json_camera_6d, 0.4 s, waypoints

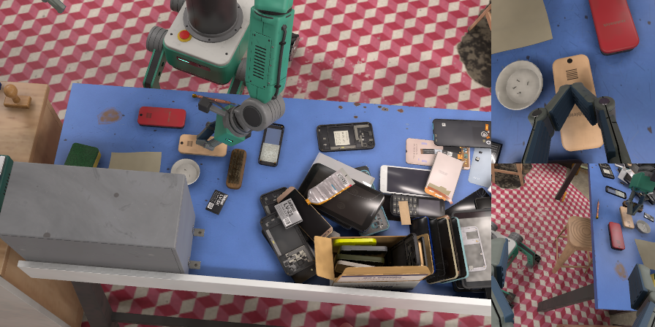R -395 -403 1489, 83 40 39, -17 85 -50, 116. L -101 -54 1510, -63 27 73, 9 -91 41, 0. Camera 2139, -1 -41 -91
{"right": {"position": [-0.395, -0.403, 1.489], "rotation": [0.531, -0.349, -0.772, -0.173, 0.847, -0.502], "gripper": 0.116}, "left": {"position": [-0.101, -0.054, 1.510], "rotation": [-0.772, -0.320, -0.549, 0.085, -0.908, 0.410], "gripper": 0.000}}

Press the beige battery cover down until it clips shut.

{"right": {"position": [-0.394, -0.403, 1.489], "rotation": [0.530, -0.349, -0.773, -0.173, 0.847, -0.502], "gripper": 0.116}, "left": {"position": [-0.102, -0.049, 1.522], "rotation": [-0.772, -0.321, -0.549, 0.085, -0.908, 0.411], "gripper": 0.001}}
